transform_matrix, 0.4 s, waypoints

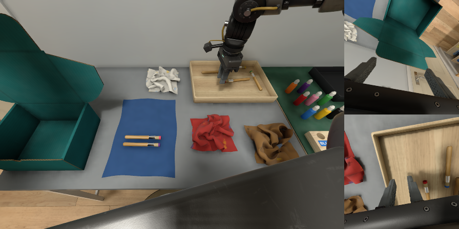R 533 -337 99, 0 0 -100, 99 -16 0, 26. L 470 287 466, 40 13 -91, -3 99 13, 110. Base. Head -14 55. Camera 120 -17 512, 56 -14 -82, -24 -97 0
right matrix: 0.157 0.988 -0.001 0.533 0.988 -0.157 -0.002 -0.337 -0.003 -0.001 -1.000 0.099; gripper: 0.026
left matrix: -0.914 -0.026 0.405 0.470 0.028 0.992 0.127 0.287 -0.405 0.127 -0.906 0.466; gripper: 0.110
base: 0.000 0.000 0.000
head: -0.243 0.961

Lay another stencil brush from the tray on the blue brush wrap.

right matrix: 0.113 0.994 -0.003 0.584 0.994 -0.113 -0.002 -0.470 -0.002 -0.003 -1.000 0.086
left matrix: -0.914 -0.025 0.404 0.471 0.028 0.992 0.127 0.287 -0.404 0.128 -0.906 0.466
base: 0.000 0.000 0.001
